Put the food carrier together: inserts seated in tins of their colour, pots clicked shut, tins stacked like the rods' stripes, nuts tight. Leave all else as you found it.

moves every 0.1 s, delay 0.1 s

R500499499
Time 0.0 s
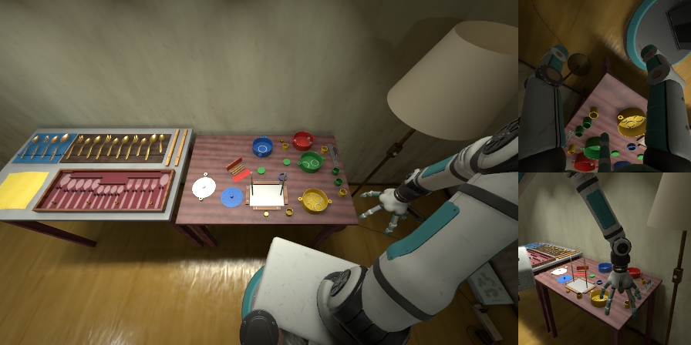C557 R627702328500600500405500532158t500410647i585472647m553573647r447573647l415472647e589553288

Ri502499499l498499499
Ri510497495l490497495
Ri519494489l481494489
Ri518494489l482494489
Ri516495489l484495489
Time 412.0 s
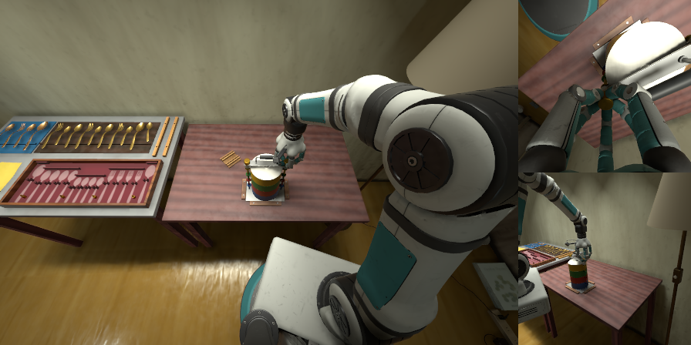C557 R524657362500600500499500600017t500484647i517493645m511514646r493513646l486496645e544538278

hold
Rt501522486i476512483r509474482l526503482
hold
Rt501517490i481509488m485484487r507480487l520503487
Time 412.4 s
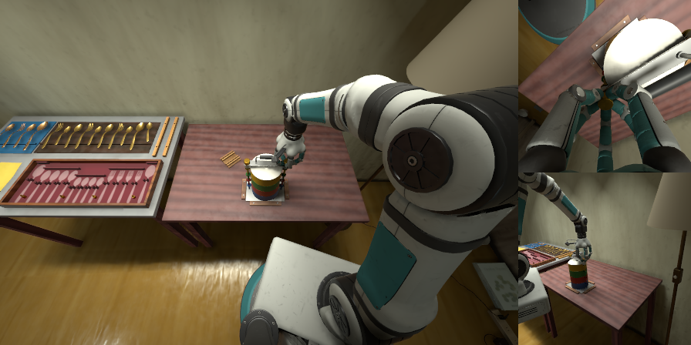C557 R524657362500600500501500600016t500484647i517493645m510514646r493513646l486495645e543538278

R500497499t500506497i493503496m494494496r503493496l507501496
Rt500499500i500499500m501500500r501500500l500501500
R500497499500499500500r500501500l499500500
R500498499500494500500i501500500m500500499
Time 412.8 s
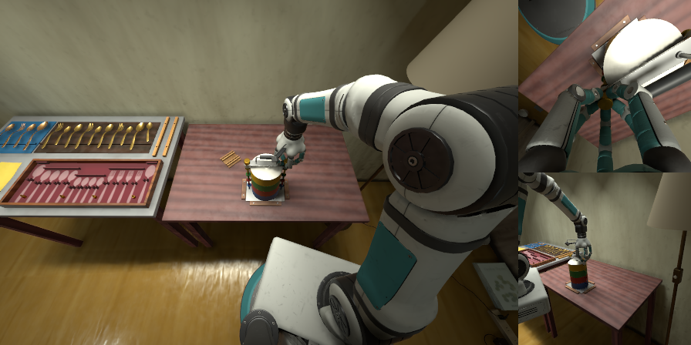C557 R524656362500600500501500600021t500481647i519492646m512515646r492515647l484495646e544538278

R500499499500481500500t500500499m500500499r500500499l500500499
R500499499500468500500t500498499i502500499m501502499r499502499l499499499
R500499498500463500500t500493499i507498499m504505500r496506499l494498499
R501499498500466500500t500493500i507498501m504506501r495506500l492498500
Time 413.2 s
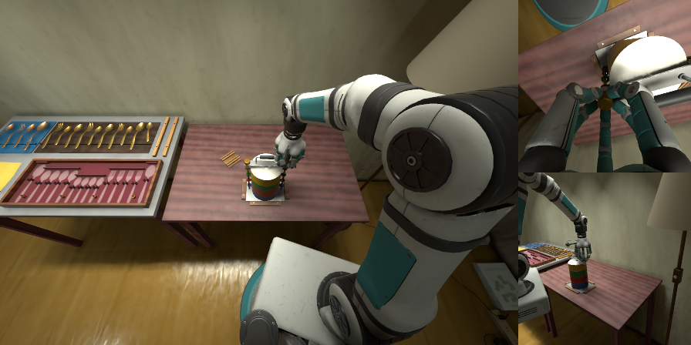C557 R524657362500600500460500592026t500479646i521492645m513517645r490517646l482494646e544538278

R501499499500480500500t500496500i505499501m502504501r495505500l494498501
Rm500501501r497501501l497499501
R501499499500499500500i499501500
hold
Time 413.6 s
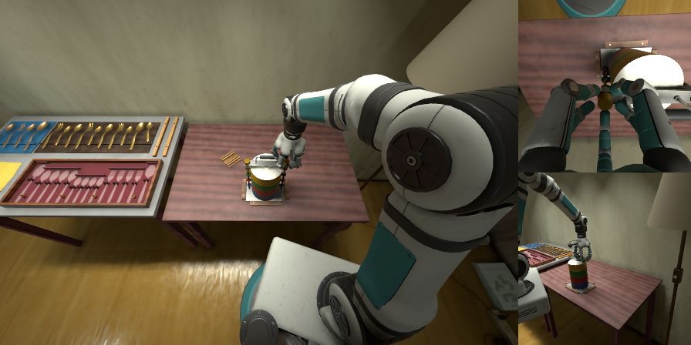C557 R524656362500600500444500583035t500475646i525491646m515521647r485521646l476492646e544538278

hold
R500499499501496500500t500501500m499499500r501499500l501500500
R500499499501493500500t500505500i497501500m497496500r503496500l504501500
Rm497496500
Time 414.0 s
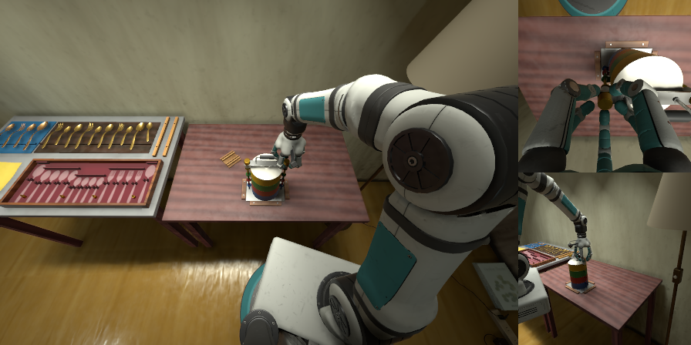C557 R524656362500600501439500580032t500476646i524492646m514520647r486520647l477492646e544538278

R501499498500499500500t500505500i497502501m497495500r503496500l504501500
Rt500505500i496502501m497495500r503496500l504501500
Rt500505500i496502500m497495500r503496500l504501500
R501500499500504500500t500503500i494502500m497494500r503496500l504502500
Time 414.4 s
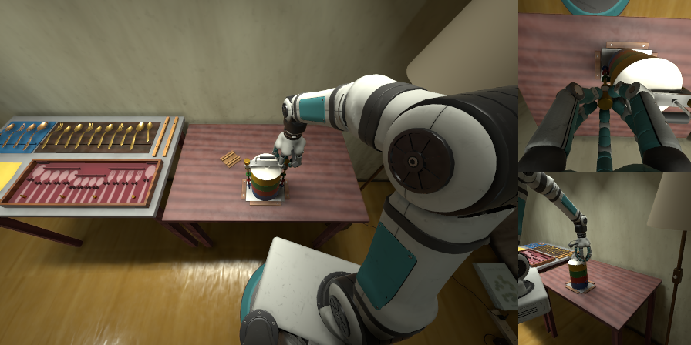C557 R524656362500600500439500579022t500482647i520494647m510516648r489515647l482494647e544538278

R501500499500509500500t500499500i494502500m500498499r501499500l505502500
R501500499500511500500i499500500l505502500
R501501499500511500500t500507497i493503496m494492495r505493496l506502497
R501501499500511500500t500515492i482506488m487482488r512483488l517505489
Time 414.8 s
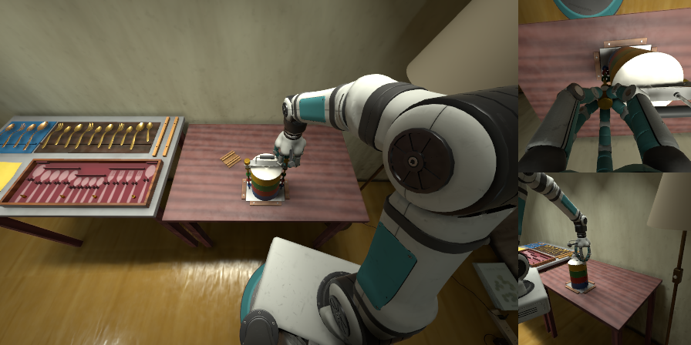C557 R524656362500600500451500587021t500481647i518493647m511515647r490515647l484496648e544538278

R501500499500511500500t500522487i473510480m481475479r517475480l526507480
R501499499500511500500t500520488i475510482m482477481r515477481l525506482
R501499498500512500500t500517490i479510486m484481485r512480485l521504486
R501499498500512500500t500519489i477512484m482480483r513478483l523504484
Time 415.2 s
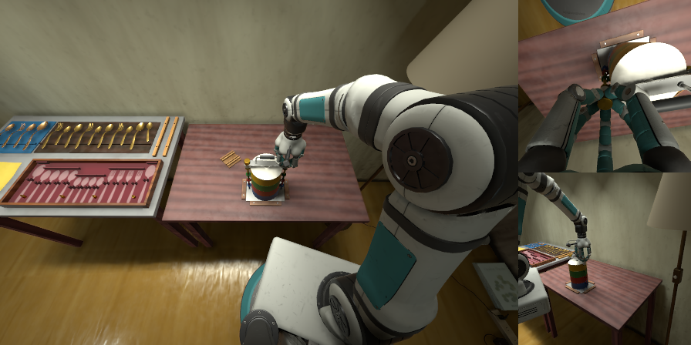C557 R524657362500600500467500594017t500483646i516491646m511512646r492513646l485497646e544538278

R501499499500511500500t500521487i475513482m480478481r515476481l526504482
R500499499500511500500t500522487i474514481m479477480r515476480l527504481
R500498499500511500500
R500498499500511500500i475515481m479478480l527503481
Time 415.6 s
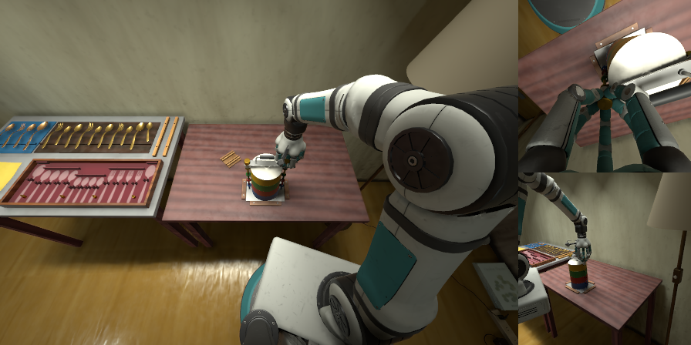C557 R524657362500600500483500599017t500483647i515491646m511512646r492513646l485497646e544538278

R500498499500511500500
R500498499500511499500
R500498499500511499500t500522486i476516481m478478480r515475481l528502481
R500498499500507500500
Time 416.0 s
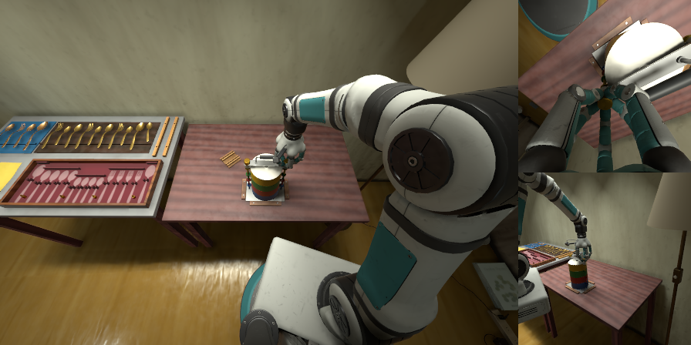C557 R524657362500600500500500600017t500483647i515491646m511512646r492513646l485497646e544538278

hold
Ri476517481m478479480r515475480l528501481
hold
Rt500517490i480510487m484483486r512481486l521503487
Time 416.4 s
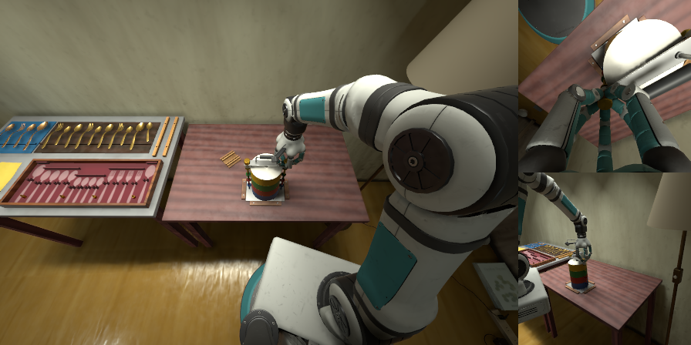C557 R524657362500600501501499600017t500483647i516492646m511512646r491513646l485496646e544538278

Rt500506497i493505496m494494496r504493496l508501496
R501497499t500499500i500499500m501500500r501500500l500501500
R501498498500499500500i501500500r500501500l499500500
R500499498500494500500t500500499m500500499
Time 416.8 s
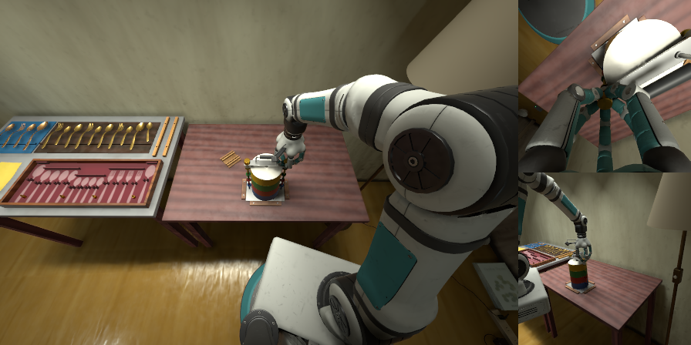C557 R524656362500600501501499600021t500481647i517491647m512514647r491515647l483496647e544538278

R500499499500481500500t500500499i500500499m500500499r499500499l500499499
R501499499500469500500t500498499i502499499m501502499r498501499l498499499
R501499499500464500500t500494499i507499499m504506499r496506499l494497499
R501499499500466500500t500493500i508500500m504507500r495506500l493497500
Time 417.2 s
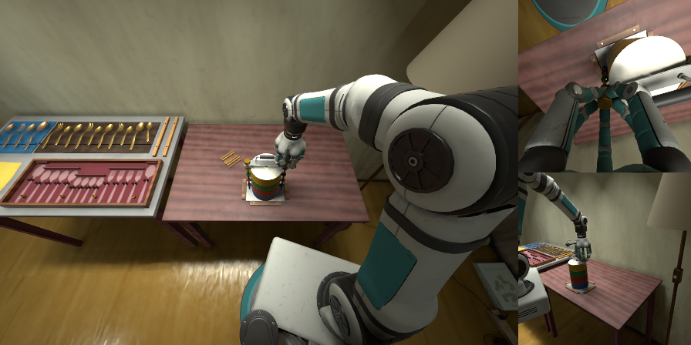C557 R524656362500600500461500592025t500478646i520490646m513516646r489516646l481495646e544538278

R501499498500479500500t500496500i505501500m502505500r497504500l495497500
Ri501501501m500502501r498502501
Rt500501500
R500499499500500500500
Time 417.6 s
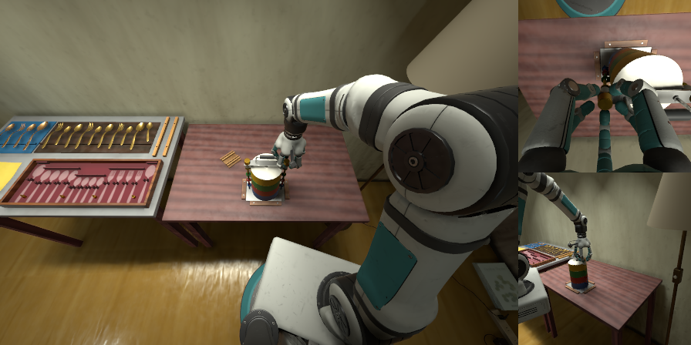C557 R524656362500600500444500583035t500475646i524491647m515521647r485521647l476492646e544538278

R500499499500499500500i499501500m499499500r501499500l501500500
R501499499500496500500t500504501i496502500m497496500r503496500l504501501
R501499498500494500500t500504500i495502500m497496500
R501500498500495500500t500505500i495502500m497495500r503496500l504502500
Rt500506500i495502500m497495500r503495500l506502500
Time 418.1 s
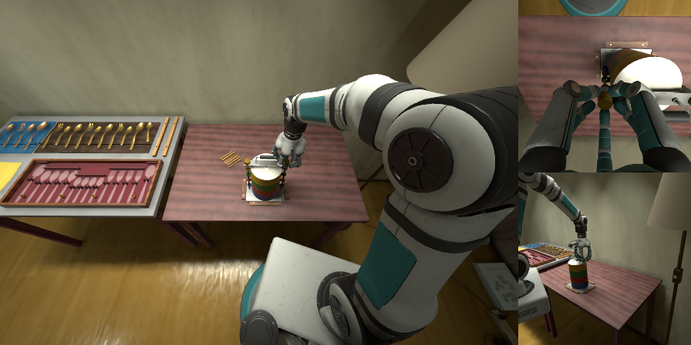C557 R524656362500600500439500579028t500478647i520493647m512519647r487518647l479493647e544538278

Rt500505500i495502500m497494500r503495500
R501500498500501500500t500500499i500500499m498494500r503495500l505502500
R501500499500505500500t500499499i500500499l506502499
R501500499500509499500t500507497i491503496m497492496r505494496l508502496
